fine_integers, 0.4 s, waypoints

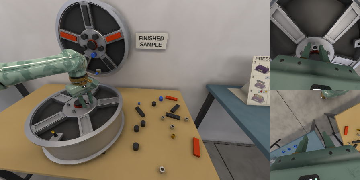R 391 -421 282, 1 0 -100, 0 100 0, 50. L 463 389 189, 0 0 -100, -96 27 0, 28. Base. Head 21 34. Camera 194 32 527, 77 30 -56, 37 -93 0
39053,-42089,28228,-38,31328,23,5001,46281,38850,18850,18970,-25037,-82,2811,0,0,0,3740,5992

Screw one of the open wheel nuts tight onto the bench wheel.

39058,-42101,28210,-39,31331,19,5001,46301,38879,18814,19139,-24898,-96,11,0,7,-1,3754,6008
